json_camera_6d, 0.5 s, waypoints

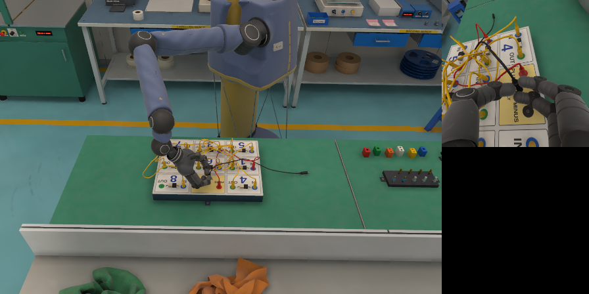R -52 123 1475, 64 48 60, -13 84 -53, 0, tips 0 -11 158, 15 14 160, -15 7 158. Base. Camera 1194, 2 -73 -68
{"arm": {"position": [-0.052, 0.123, 1.475], "rotation": [0.759, -0.257, -0.598, -0.133, 0.838, -0.530], "gripper": 0.000, "thumb": [0.000, -0.011, 0.158], "index": [0.015, 0.014, 0.160], "middle": [-0.015, 0.007, 0.158]}, "base": [0.000, 0.000, 0.000]}

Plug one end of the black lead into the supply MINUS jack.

{"arm": {"position": [-0.052, 0.124, 1.476], "rotation": [0.762, -0.260, -0.594, -0.132, 0.835, -0.534], "gripper": 0.000, "thumb": [0.000, -0.003, 0.152], "index": [0.015, 0.000, 0.150], "middle": [-0.015, 0.014, 0.163]}, "base": [0.000, 0.000, 0.000]}
